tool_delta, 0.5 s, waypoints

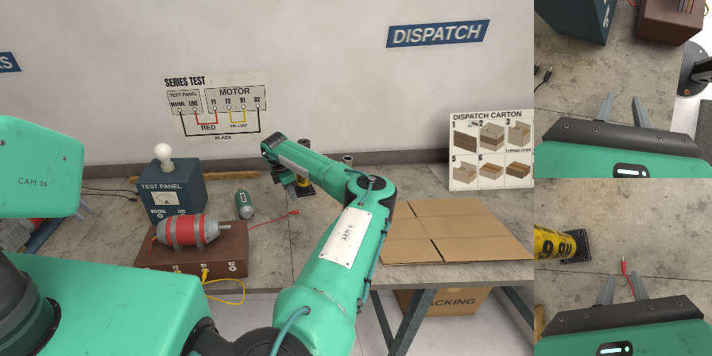R 51 620 780, 25 97 6, 22 0 -97, 30. L -633 576 674, 42 91 1, 2 0 -100, 34. Base. Camera 720, -4 57 82, 100 6 0

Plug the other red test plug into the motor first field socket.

R487497586496500514500 L500500500 B500500500
